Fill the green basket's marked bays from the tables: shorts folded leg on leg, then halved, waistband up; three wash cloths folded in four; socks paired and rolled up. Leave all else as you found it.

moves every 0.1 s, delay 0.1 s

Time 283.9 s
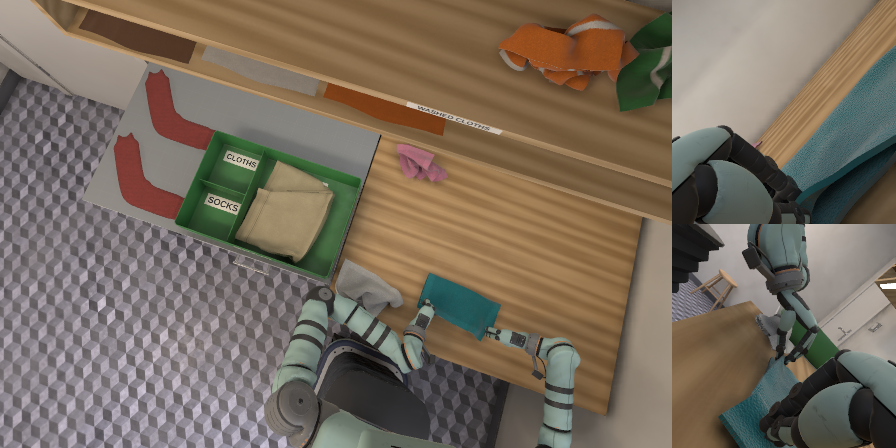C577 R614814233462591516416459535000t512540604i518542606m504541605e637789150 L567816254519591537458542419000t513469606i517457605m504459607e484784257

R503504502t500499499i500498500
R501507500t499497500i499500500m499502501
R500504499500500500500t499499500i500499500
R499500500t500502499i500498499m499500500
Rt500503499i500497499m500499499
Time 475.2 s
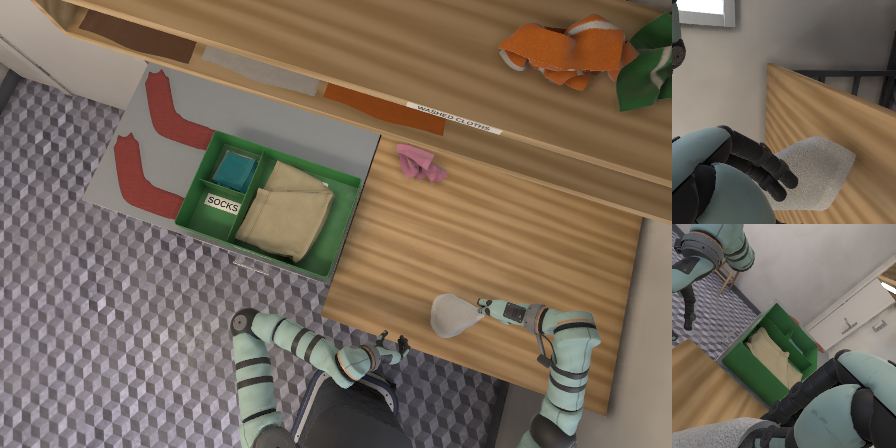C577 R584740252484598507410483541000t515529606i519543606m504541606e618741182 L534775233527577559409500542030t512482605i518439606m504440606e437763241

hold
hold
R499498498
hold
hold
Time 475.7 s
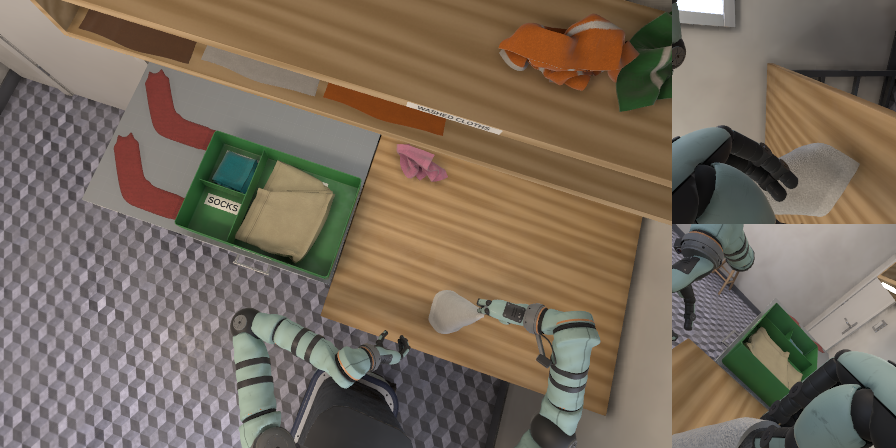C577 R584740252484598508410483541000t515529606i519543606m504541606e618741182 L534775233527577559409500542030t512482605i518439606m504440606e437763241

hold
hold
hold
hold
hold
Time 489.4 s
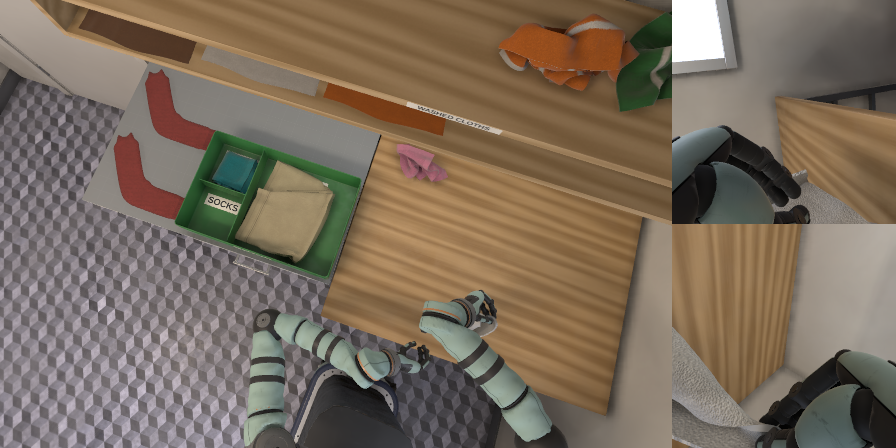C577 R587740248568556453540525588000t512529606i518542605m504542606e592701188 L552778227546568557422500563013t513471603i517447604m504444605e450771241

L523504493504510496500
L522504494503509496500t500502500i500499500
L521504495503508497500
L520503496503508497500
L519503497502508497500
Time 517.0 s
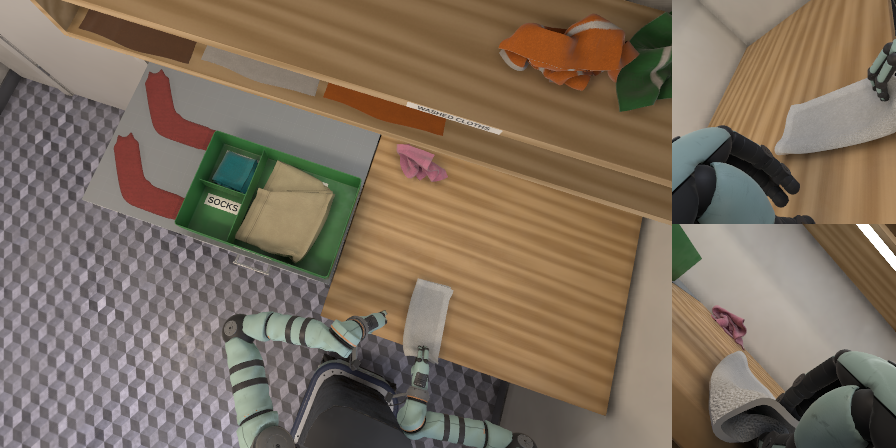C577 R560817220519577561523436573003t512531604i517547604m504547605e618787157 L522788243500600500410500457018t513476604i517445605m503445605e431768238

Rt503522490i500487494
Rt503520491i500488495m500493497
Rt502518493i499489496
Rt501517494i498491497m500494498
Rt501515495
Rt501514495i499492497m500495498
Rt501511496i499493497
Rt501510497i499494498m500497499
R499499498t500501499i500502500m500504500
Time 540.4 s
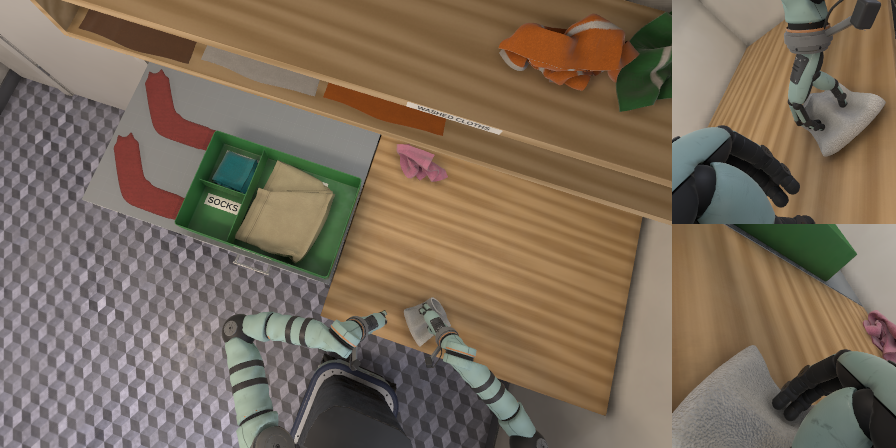C577 R566817243500600500468500595039t512513605i517564606m503565605e620779163 L522787243500600500410500457018t513476604i517445605m503445605e431768238

R497500490500513500500
R496500491500513500500
R496500491500513500500
R497500491499512500500t501501500m500498500
R497500491499512500500
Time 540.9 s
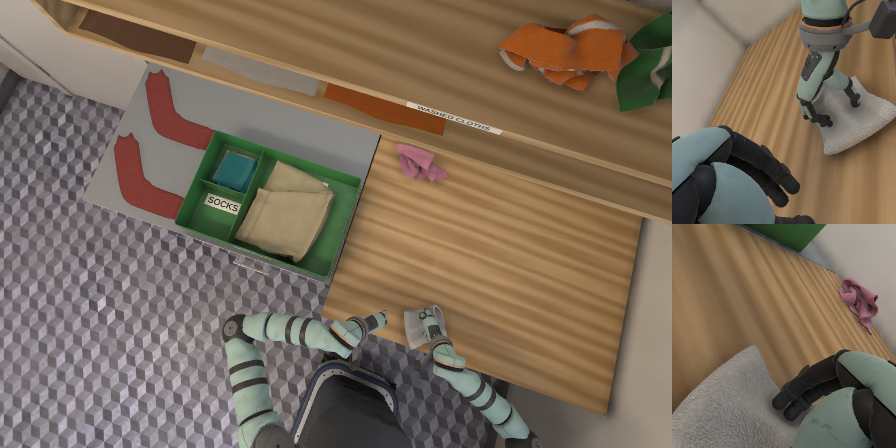C577 R565817239500600501490499599039t512513605i517564606m503565605e618782162 L522787243500600500410500457018t513476604i517445605m503445605e431768238

R497500491500512500500
R497499491500512500500i500499500
R497499491500511500500i500498500
R497500492500511500500
R497500492500511500500
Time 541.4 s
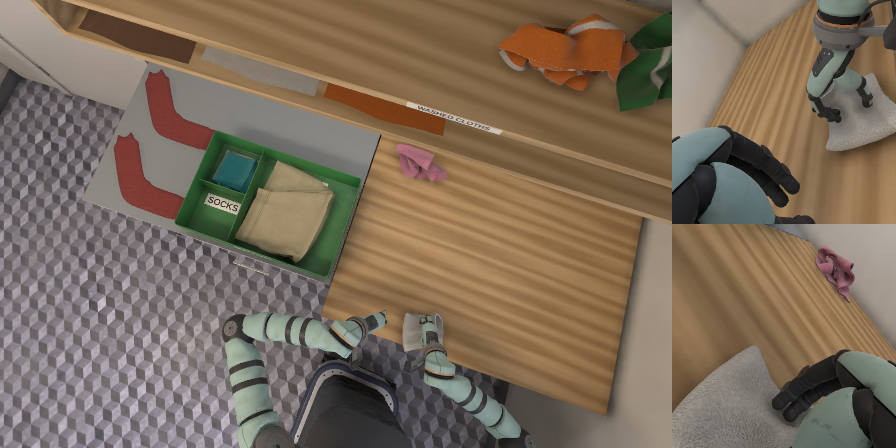C577 R563817235499600500514500599037t512514605i517563606m503564605e615786162 L522788243500600500410500457018t513476604i517445605m503445605e431768238

R497500492500510500500t501501500
R497500492500510500500m500499500
R497500493500509500500m500498500
hold
R500500497499502500500
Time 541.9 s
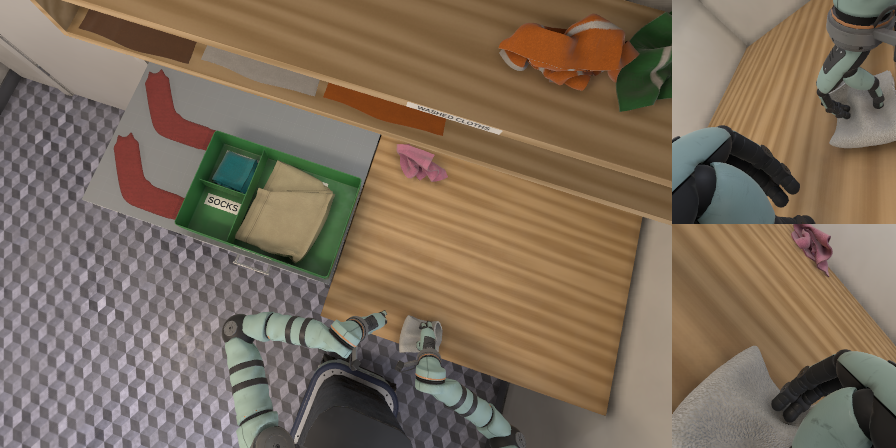C577 R562817231499600501532500595035t512515604i517563606m503563605e611790162 L522788243500600500410500457018t513476604i517445605m503445605e431768238

R500500498i500498500
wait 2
Ri500499500
Rt500496500i500504500m500503500
Rt500491500i500510500m500509500
Rt500489500i500513500m500512500
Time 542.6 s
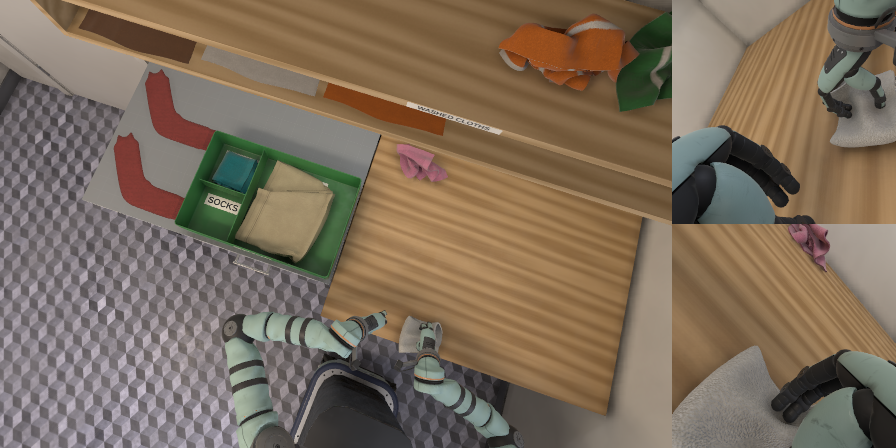C577 R561817231500600500534500594037t512514604i517564606m503564605e610791162 L522788243500600500410500457018t513476604i517445605m503445605e431768238

Rt501490500i500511500m500511500
Rt501492500i500508499m500508500
Rt501494500i500506499m500506500
hold
hold
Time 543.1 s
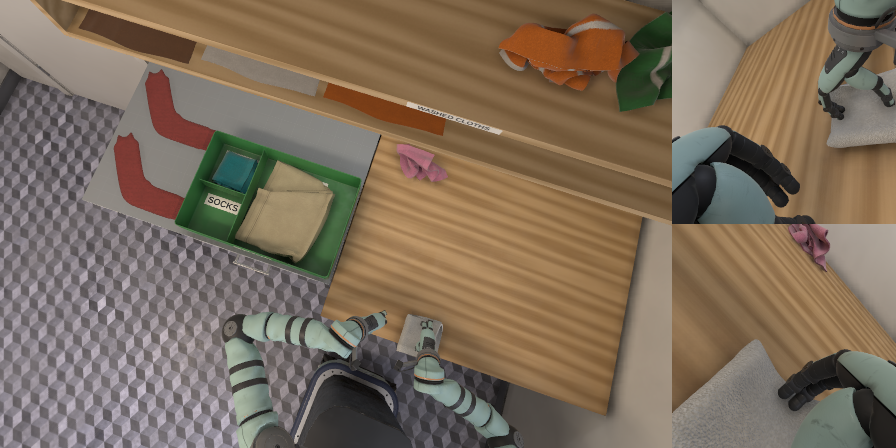C577 R561817231500600500534500594062t513502605i517577605m503576605e610791162 L522788243500600500410500457018t513476604i517445605m503445605e431768238

Rt501500500i500499500m500501500
R500499498t500507500i500494501m500497500
Rt500514500i500489501m500495500
Rt501516499i500488500m500494499
Rt500511500i500492500m500495500
Rt500506499i500494499m500494500
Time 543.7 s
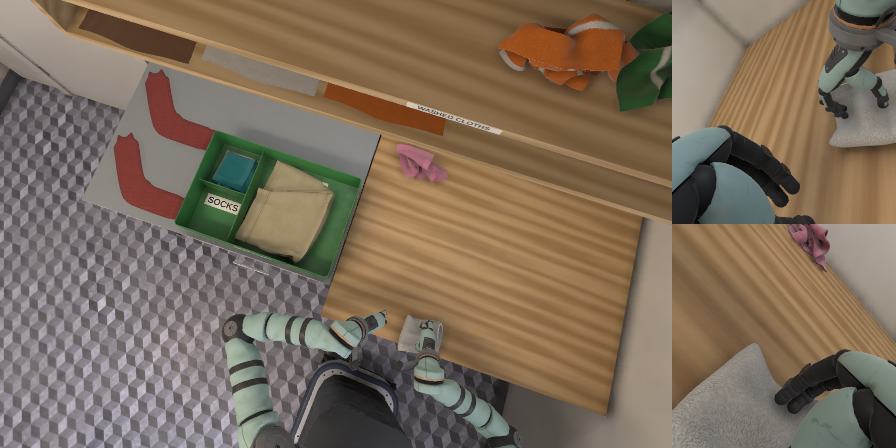C577 R561817231500600500534500594043t513514605i517568606m504572605e610791162 L522787243500600500410500457018t513476604i517445605m503445605e431768238

Rm500494500
Rt500501499m500495500
R499500498
hold
Rt500499500
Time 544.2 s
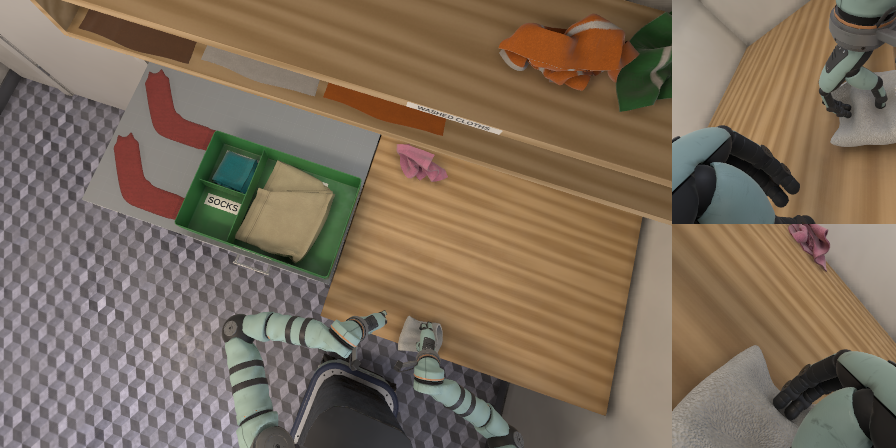C577 R561817230500600500534500594036t513516604i517565605m504566605e610791162 L522788243500600500410500457018t513476604i517445605m503445605e431768238

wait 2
R499499495
R498499493t500499501
R498499494
R499499496
R499499497
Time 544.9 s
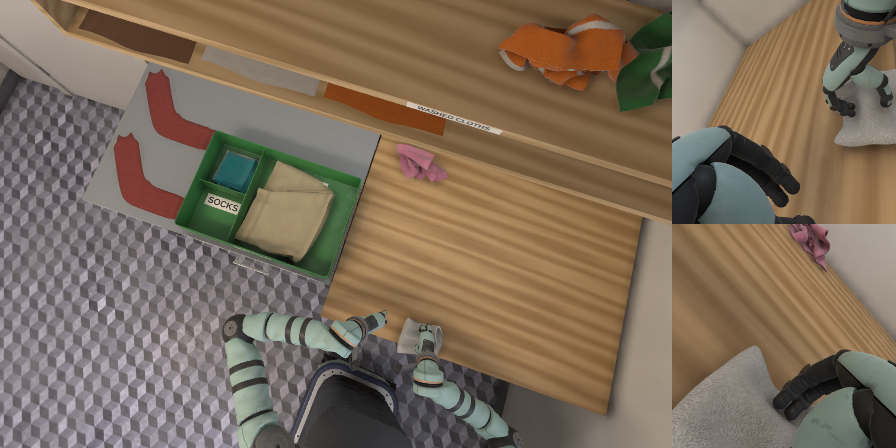C577 R561817229500600500534500594038t513515604i517565605m504566605e610791162 L522788243500600500410500457018t513476604i517445605m503445605e431768238

hold
R500498499
R500497499
hold
R500498499
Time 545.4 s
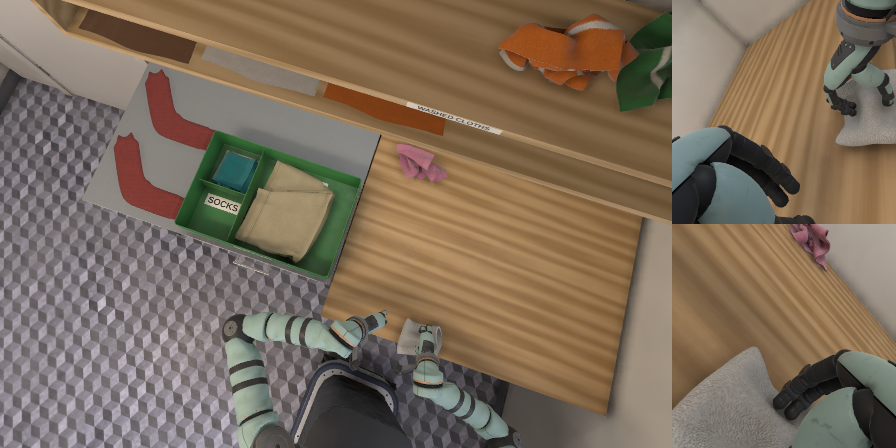C577 R561816228500600500534501594038t513514605i517564605m504565605e610791162 L522788243500600500410500457018t513476604i517445605m503445605e431768238

R500497499
R500496499
R500493499
R500488498
R500481498e502493508
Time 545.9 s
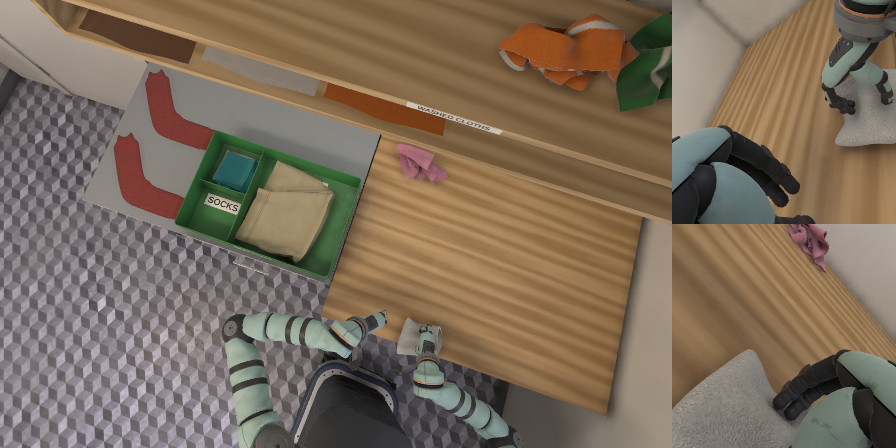C577 R561815228499600500534500594037t513514605i517564605m504565605e610791162 L522788243500600500410500457018t513476604i517445605m503445605e431768238

R501478499t500497500i500503501m500502501
R501485499t500492500i500509501m500508501
R500494499t500489500i500511500m500510500
hold
hold
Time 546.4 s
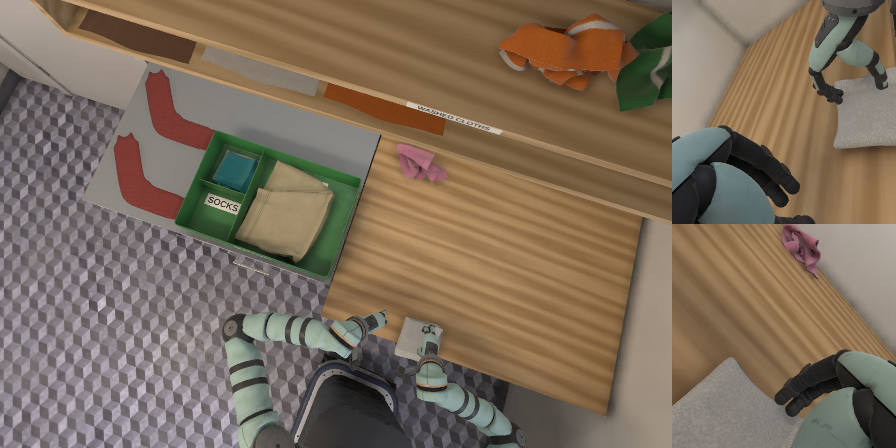C577 R561808228499600500534500594051t513508605i517572606m503572606e611788165 L522788243500600500410500457018t513476604i517445605m503445605e431768238

hold
hold
hold
R500499500
hold
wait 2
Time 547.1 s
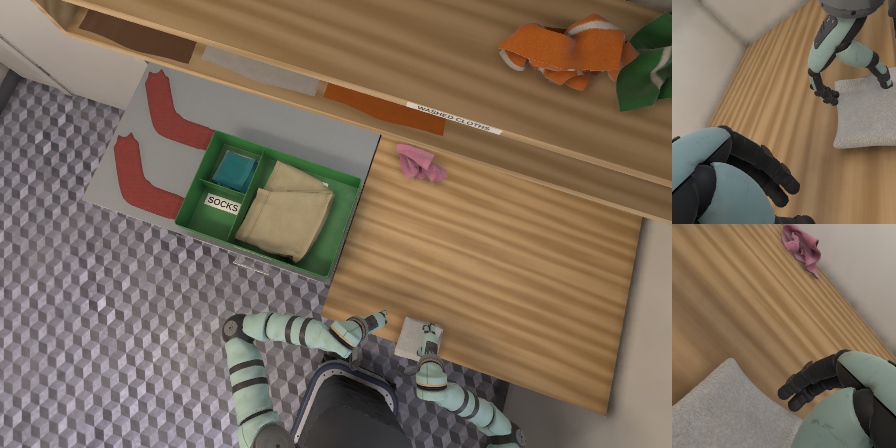C577 R561808229499600500534501594060t513503605i517576605m503575605e611788165 L522788243500600500410500457018t513476604i517445605m503445605e431768238

R500503500t500504500i500494500m500495500
R500507501
R500509501t500504500
R500509501m500499500
R501508500t500511500i500493500m500496500
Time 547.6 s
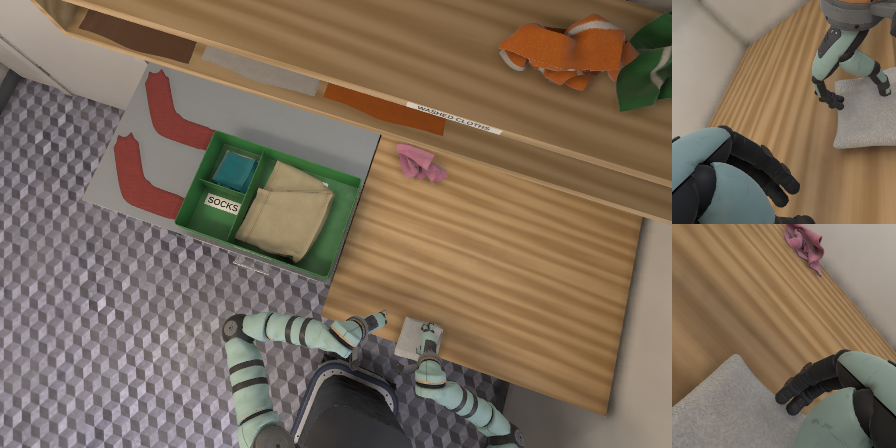C577 R561811229500600500534501594051t513507605i517570605m504571605e610789164 L522788243500600500410500457018t513476604i517445605m503445605e431768238

R500507500t500501500i500499500m500499500
R500506500t500508499i500494499m500496499
R500506499t500497500i500503500m500501500
R500505499t500497500
R500503499
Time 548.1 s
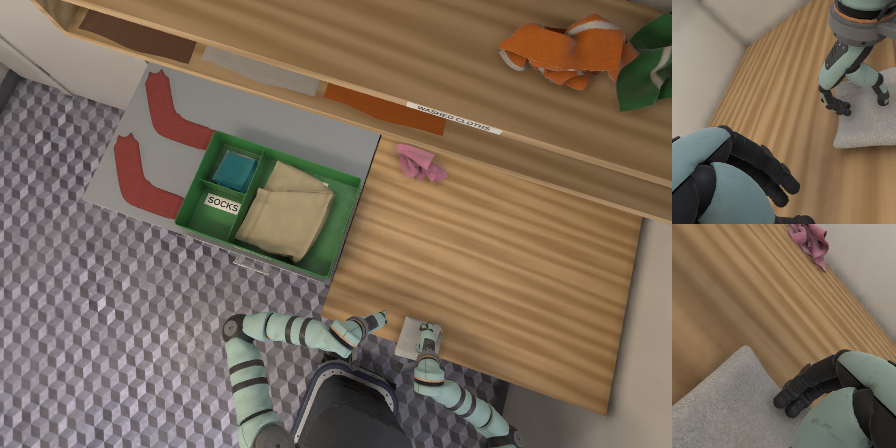C577 R561816230499600500534501594042t513512605i517567605m504568605e610791163 L522788243500600500410500457018t513476604i517445605m503445605e431768238

Rt500497500
Ri500502500m500501500
Rm500502500
Rt500497499i501502500
Rt500497500
Rm500501501
R501499501i500502500
R502499505
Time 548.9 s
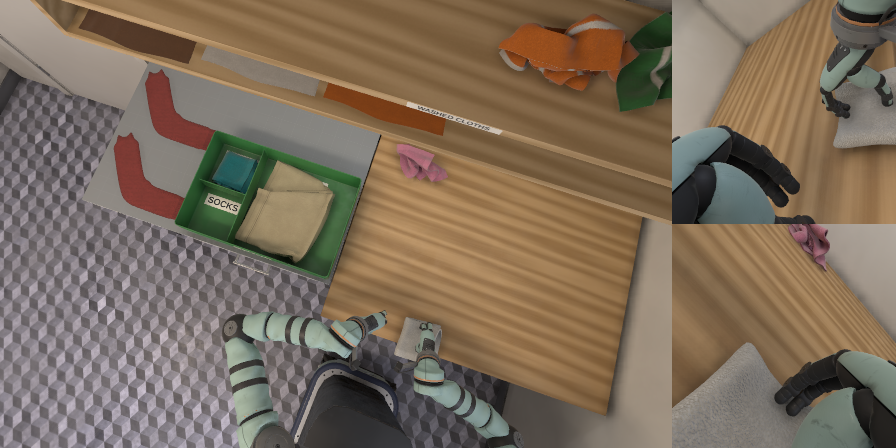C577 R561817230499600500534500594048t513509604i518570605m504570605e610791162 L522788243500600500410500457018t513476604i517445605m503445605e431768238

R502499507
R502500507m500502500
R502500505
R502499503t501500500
R501498502i500500501
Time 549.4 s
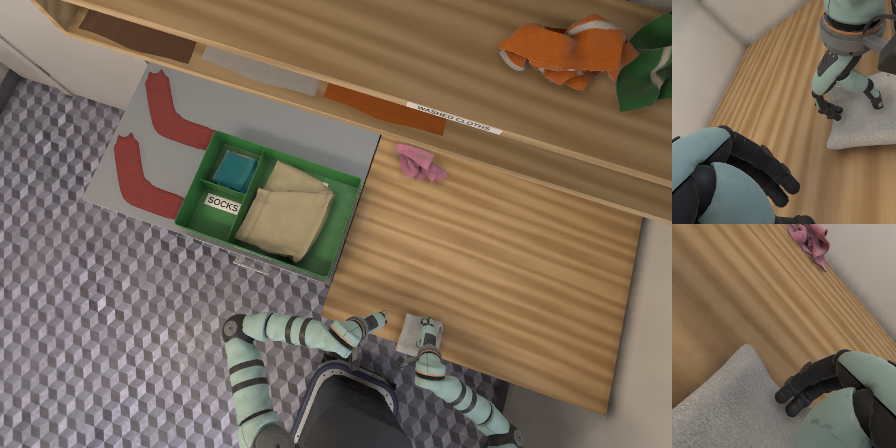C577 R562817233499600500534501594050t512507605i518571605m504569605e610790164 L522788243500600500410500457018t513476604i517445605m503445605e431768238

hold
R500496499t500501499m499502500
R501493499t500501500i500501500m500501500
R501487499t500506500i500498499m500498500
R502479499t500510500i500495499m500496500
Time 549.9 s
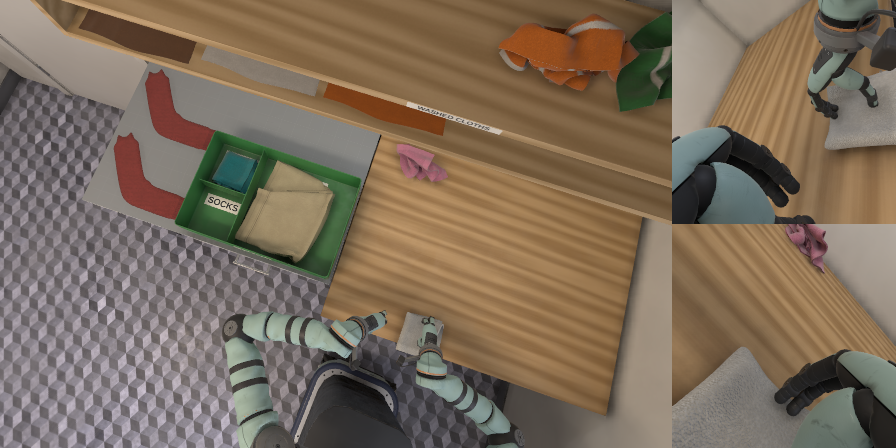C577 R563815234500600500534501594049t513509604i518571606m503570605e610789164 L522788243500600500410500457018t513476604i517445605m503445605e431768238

R502480498t500499500i500499500m500499500
R500489498m500501500
R500496499i500502500m500502500
hold
hold
R507491497501498500500 L501500497501496498500t500507500i500493500m500493500
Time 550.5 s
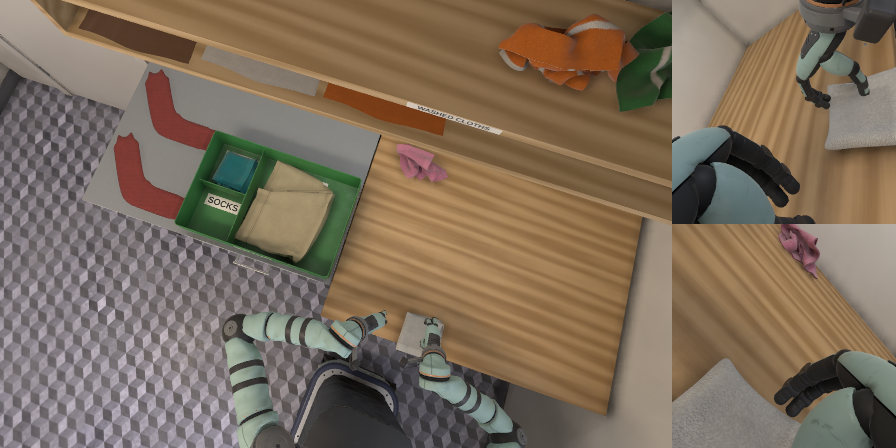C577 R563809234499600500534500594047t513509604i518569605m503569605e611787166 L522788243500600500410500457018t513476604i517445605m503445605e431768238

R515484495501495500500 L502502496502491496500t500513500i500488500m500488500e501512495
R518483494500494500500 L503504494503489495500t500516500i500484500m500485500e502516494
R519483493500494500500 L504505492504489494500m500489500
R521485491500492500500 L506507491506489494500
R522487490500489500500 L508507489507489494500
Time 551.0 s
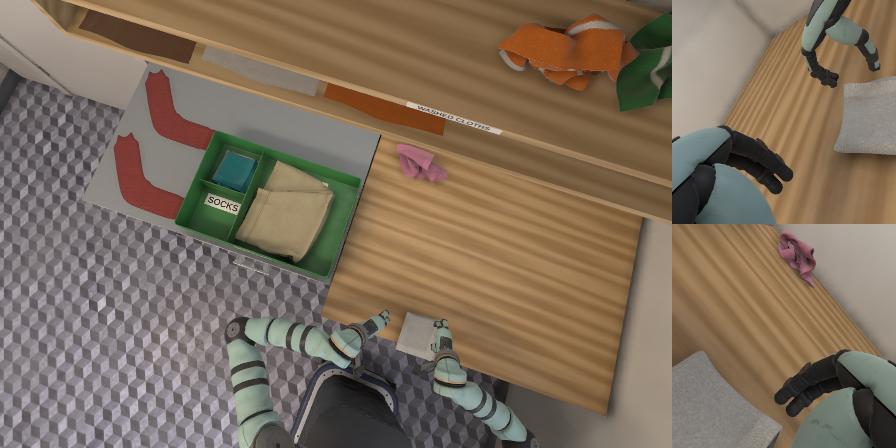C577 R570803232499600500527500596048t513509604i518569605m503570605e618783162 L523789242506600504417507445045t513489604i517431605m503432605e432773235

R524489489500488499500 L511508486507489493500
R525489488500487500500 L513509484507489493500
R525490488500486500500 L516510482508488493500
R525490488500486500500 L518512481508488493500
R525490488500487500500 L519513480508488493500
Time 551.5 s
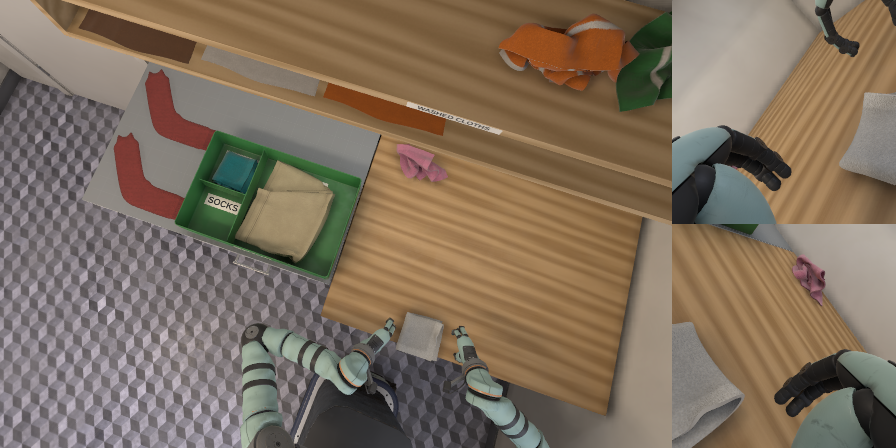C577 R583797227500600500505500600048t513509604i518569605m503570605e629777148 L529795235516597519432525431052t513493604i517428605m503428605e441788230

R525490488500487500500 L521514480508488493500
R523489488500486500500 L524516480509488493500
R522487489500485499500 L526518480510489494500e533518478
R522485490499485499500 L529521478510489495500e535514478
R521485491499486500500 L531522479510489495500
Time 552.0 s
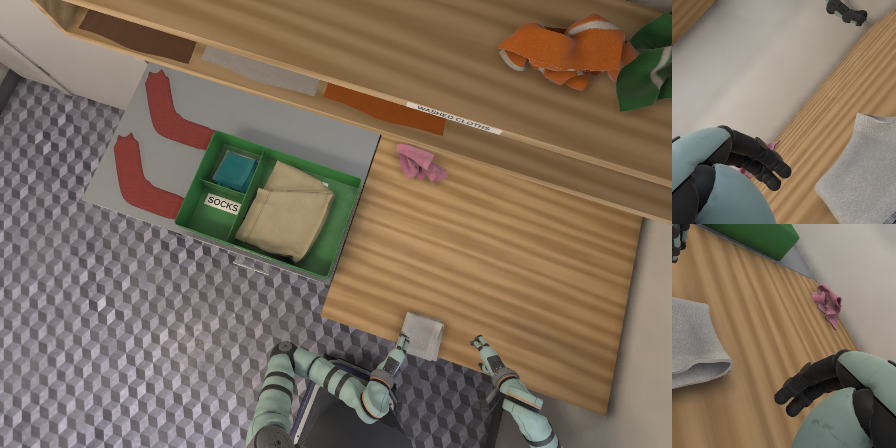C577 R598791220500600501475499597048t513509604i518569605m503570605e636770135 L543804224522588541456547423052t513493604i517428605m503428605e459803216

R517486492500487500500 L525521483510490495500
R513489493500487500500 L517519488509492495500
R508492495500489500500 L508515494507495496500
R505494496500492499500e500501500 L501512500505499498500
R504495497500493499500 L500510503504501498500
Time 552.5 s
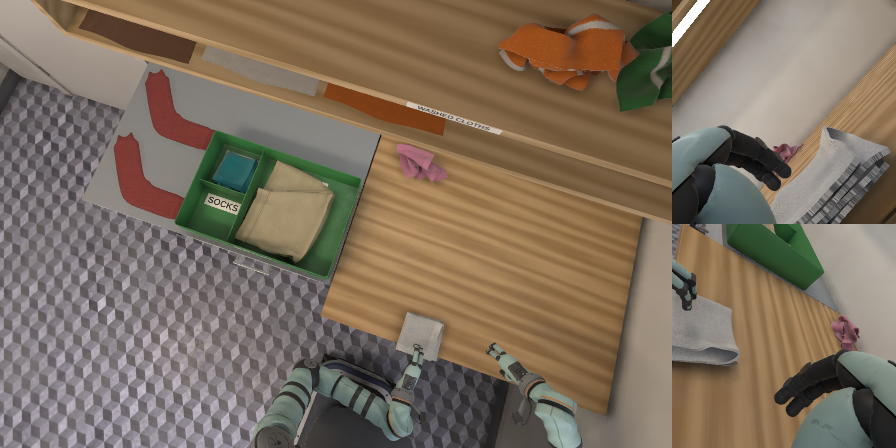C577 R607785216499600500452499588048t513509604i518569605m503570605e638765130 L556816217520578560474563427052t513493604i517428605m503428605e473808204

R502496498500494500500 L500508504503500498500
L500504503
hold
R499499499
hold
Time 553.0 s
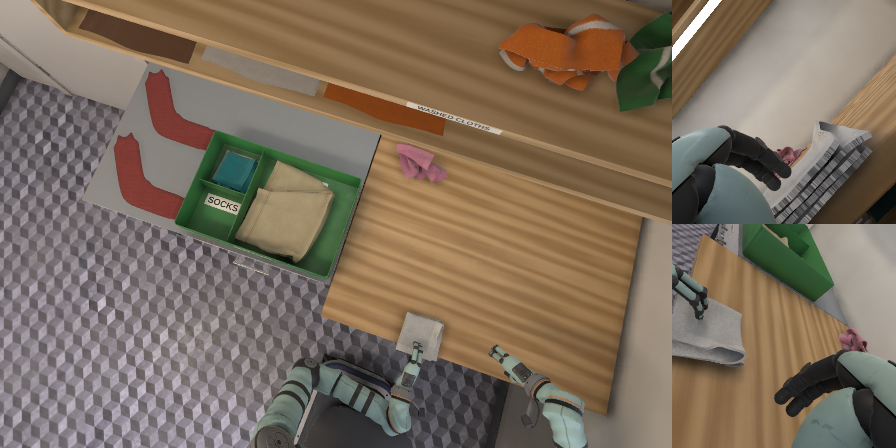C577 R609784215499600500445499583048t513509604i518569605m503570605e638765130 L556820218522574563476567430052t513493604i517428605m503428605e472808205

hold
hold
R498498500
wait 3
L500498503
L501498506e503495508
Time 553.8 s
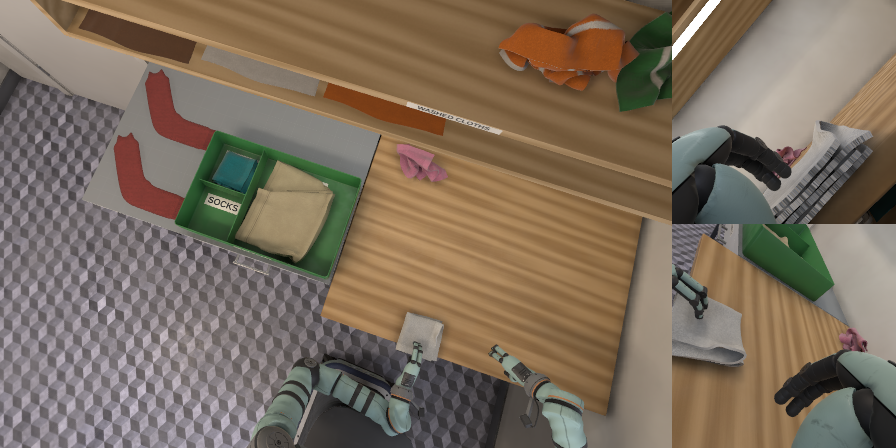C577 R609784215499600500445499583048t513509604i518569605m503570605e638765130 L556820218522574563475567430052t513493604i517428605m503428605e472808205

L502499508
L502499508
L502499507
R498498499 L502498507
hold
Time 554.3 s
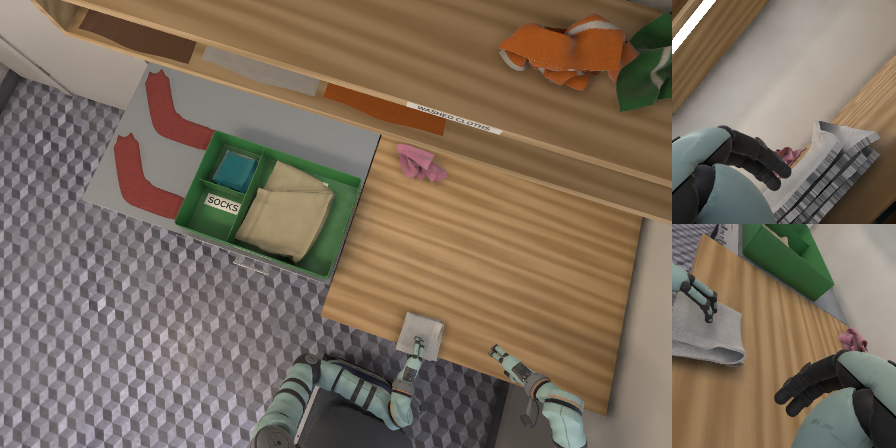C577 R609784215499600500445499583048t513509604i518569605m503570605e638765130 L558820223522574563475567430052t513493604i517428605m503428605e473806208

L499498501
hold
hold
L499496499
L499493499
L499492500
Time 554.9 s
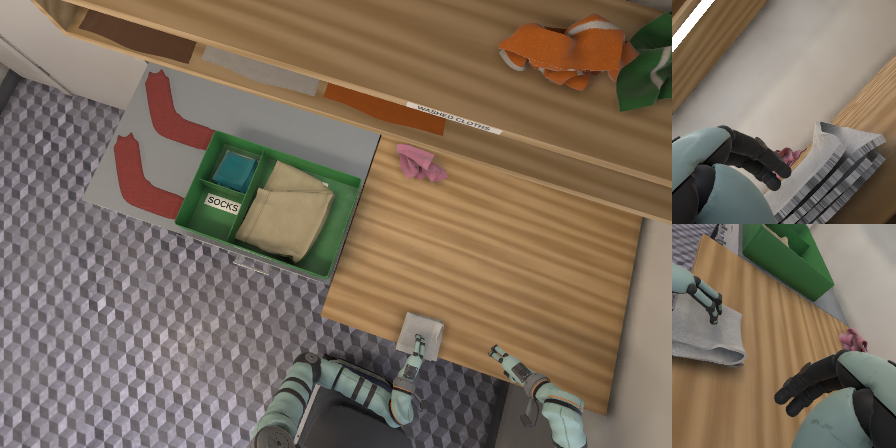C577 R608784215499600500445499583048t513509604i518569605m503570605e638765130 L558819224522574563475567430052t513493604i517428605m503428605e473805209

L499492500
L499492500501500500500
L499492500
hold
L499498500
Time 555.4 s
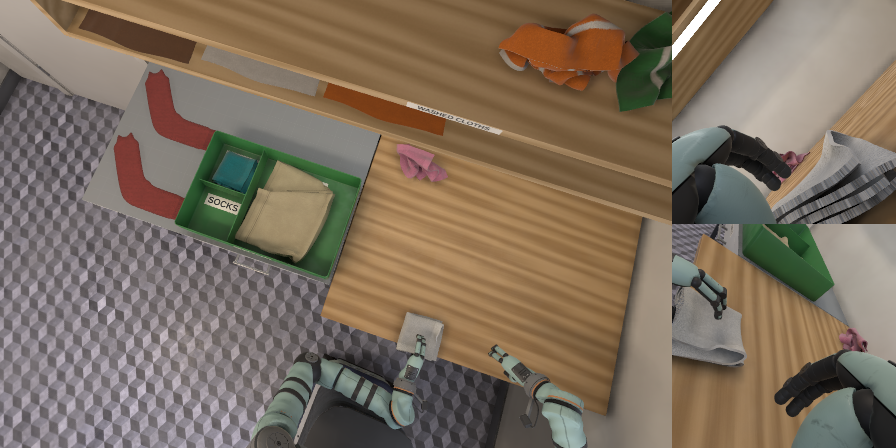C577 R609784215499600500445499583048t513509604i518569605m503570605e638765130 L558815224522574563475567430052t513493604i517428605m503428605e474805209

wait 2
Lt500496500i500504500m500503500
Lt500490500i500510500m500508500
Lt500487500i500513500m500512500
Lt500488500i500512500m500512500
Lt500490500i500511500m500512500
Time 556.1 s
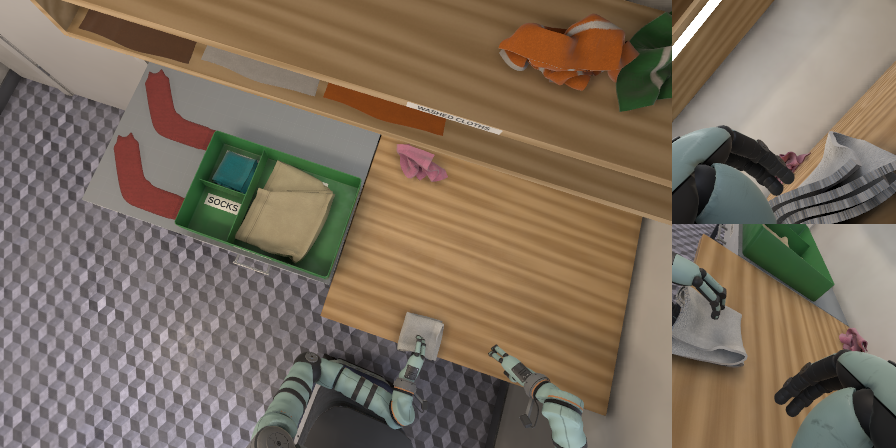C577 R609784215499600500445499583048t513509604i518569605m503570605e638765130 L558815224522574564475567430036t513485604i517437605m503436605e474805209

Lt500491500i500508500m500505500
Lt500497500i500504500m500505500
Lt500497500i500503500m500503500
Lt500495498i500503499m500503499
Lt502483495i500511497m500506498
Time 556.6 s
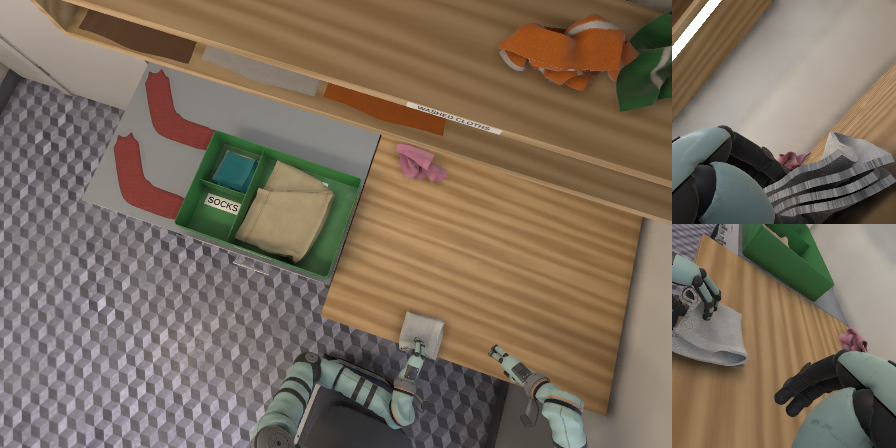C577 R609784215499600500445499583048t513509604i518569605m503570605e638765130 L558815224522574564475567430015t513475605i517448605m503447605e474805209

Lt503475489i499516493m501509496
Lt502478491i499514495
Lt502482493i500512496m500506498
Lt502485495i501510497m500504499
Lt501487496i500509497
Lt500491497i500507498m500503499
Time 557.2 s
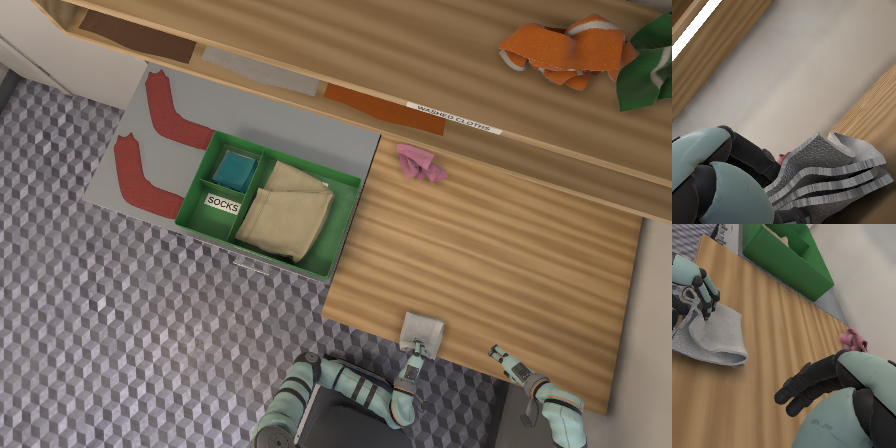C577 R608784215499600500445499583048t513509604i518569605m503570605e638765130 L558815224522574564475567430007t513471604i517451605m504450605e474805209

Lt500493498i500505498
Lt500494499i500505499m500503500
Lt500496499i500503499m500502500
Lt500497499
Li500503499
Lt499497499
Lt499497500i500502500
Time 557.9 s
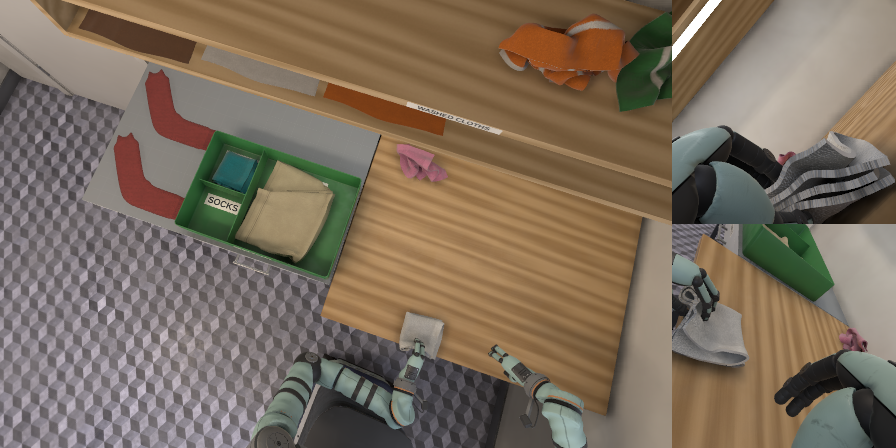C577 R609784215499600500445499583048t513509604i518569605m503570605e638765130 L558815224522574564475567430010t513473604i518450605m503450606e474805209

L499496500t499498500m500501500
L499490500499500500500i500501500
L500486501
L500485502i500502499e504495505
L500483502500500500500e504495506
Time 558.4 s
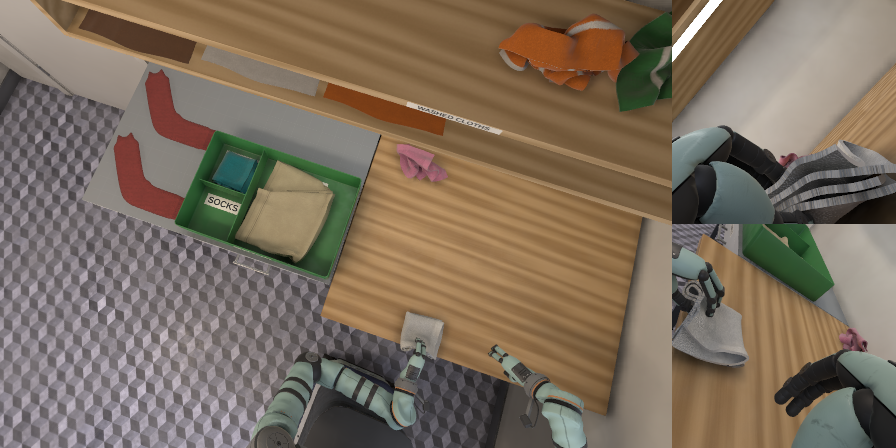C577 R608784215499600500445499583048t513509604i518569605m503570605e638765130 L559811225522575563475566429011t513474605i518450606m503450606e474805209

L499482503e504496504
L499481503499500500500i500502500e504496504
L499479505498500501500
L499477506498500501500
L499475508498500501500m500502499
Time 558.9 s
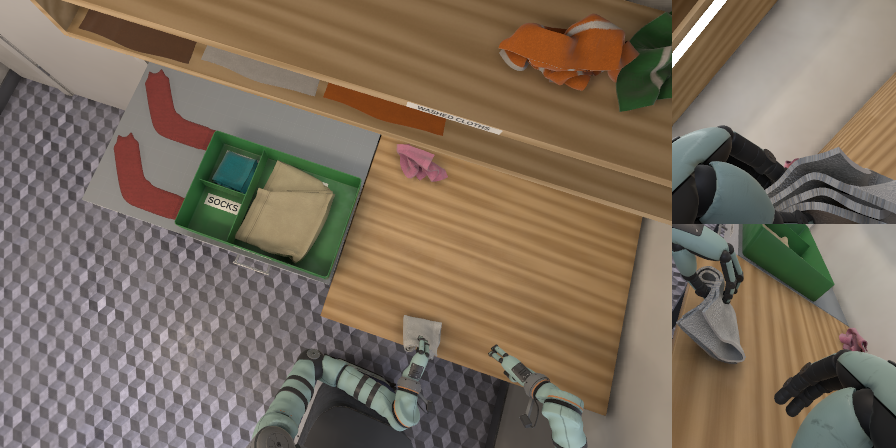C577 R609784215499600500445499583048t513509604i518569605m503570605e638765130 L559801227521577561474564428011t513474605i518450606m503450606e476803212

L498474510498500501500
L496474512498500500500e505492508
L495474513498500500500e504492510
L493474514497500501500e504493508
L490474516497500501500e501493508
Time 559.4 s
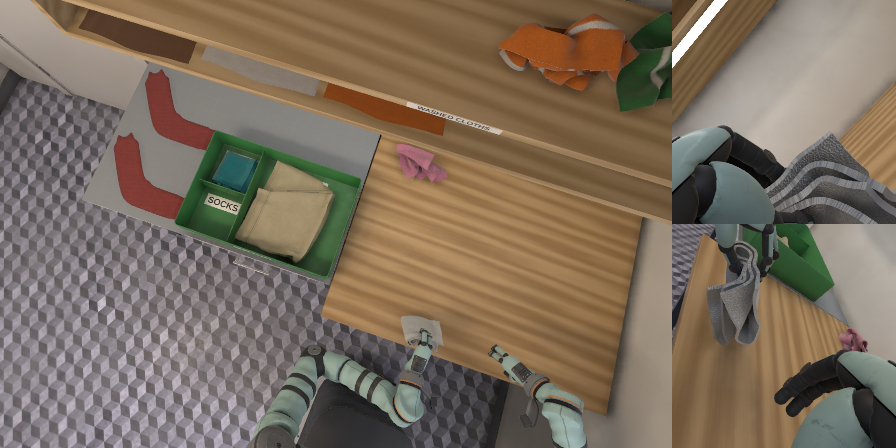C577 R608784215499600500445499583048t513509604i518569605m503570605e638765130 L557788233520580557473560425011t513474605i518450606m503450606e479800215

L485474519497500501500e497493510
L480474522497499501500e494493511
L477475524497499501500
L475476526497500501500
L474478526497500501500
